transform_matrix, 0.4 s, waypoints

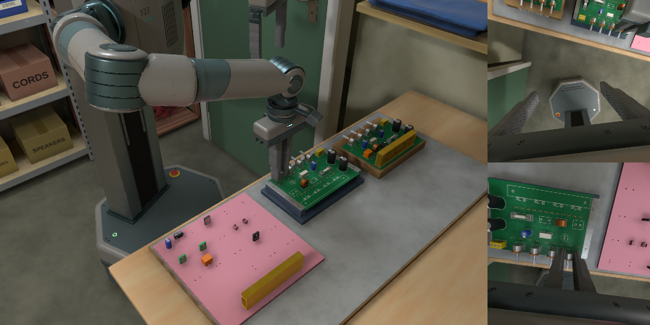R 601 -205 65, 0 0 -100, -38 -93 0, 16. L 471 -2 265, 0 0 -100, 0 -100 0, 128. Base. Camera 910 -940 753, -37 67 -64, 88 47 -2
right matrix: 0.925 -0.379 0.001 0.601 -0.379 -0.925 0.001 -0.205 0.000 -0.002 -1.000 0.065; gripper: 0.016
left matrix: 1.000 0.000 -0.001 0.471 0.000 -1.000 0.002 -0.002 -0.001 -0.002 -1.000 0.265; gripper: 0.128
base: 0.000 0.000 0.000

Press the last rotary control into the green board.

right matrix: 0.926 -0.378 -0.002 0.600 -0.378 -0.926 0.002 -0.206 -0.003 -0.001 -1.000 0.051; gripper: 0.000
left matrix: 1.000 0.001 -0.001 0.471 0.001 -1.000 0.003 -0.002 -0.001 -0.003 -1.000 0.265
